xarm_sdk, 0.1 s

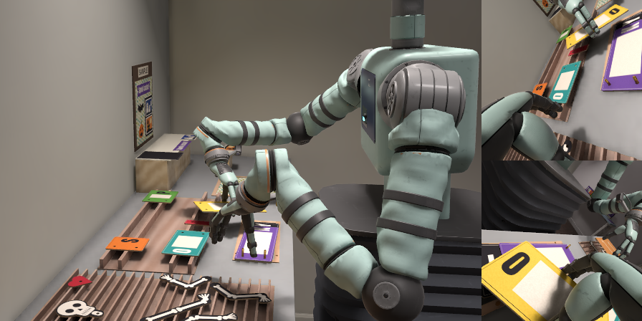R 388 -176 62, -6 2 -100, -45 89 5, 81, tips 13 -9 104, 18 87 105, 3 85 105. L 348 119 85, 1 0 -100, -79 61 0, 81, tips 13 10 103, 20 -89 104, 6 -90 105. Base. Camera 260 1084 505, 8 -97 -25, -100 -9 2
right.set_servo_cartesian([388.0, -175.8, 62.3, 177.4, -2.3, -153.2])
right.set_gripper_position(850)
right.move_thumb(12.7, -8.9, 103.7)
right.move_index(17.8, 86.7, 105.0)
right.move_middle(3.0, 84.6, 105.2)
left.set_servo_cartesian([348.2, 119.1, 85.4, -179.8, 0.3, -127.9])
left.set_gripper_position(850)
left.move_thumb(12.7, 10.4, 103.3)
left.move_index(19.8, -89.0, 104.3)
left.move_middle(5.6, -89.5, 105.2)
base.move(0.0, 0.0, 0.0)

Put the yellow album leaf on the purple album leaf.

right.set_servo_cartesian([377.0, -161.0, 62.2, 177.6, -3.1, -139.2])
right.set_gripper_position(710)
right.move_thumb(12.7, -4.5, 104.8)
right.move_index(17.7, 84.2, 105.8)
right.move_middle(3.1, 81.9, 105.4)
left.set_servo_cartesian([348.2, 119.3, 85.4, -179.8, 0.3, -127.8])
left.move_index(19.8, -89.1, 104.2)
left.move_middle(5.7, -89.5, 105.3)
base.move(0.0, -0.1, 0.0)
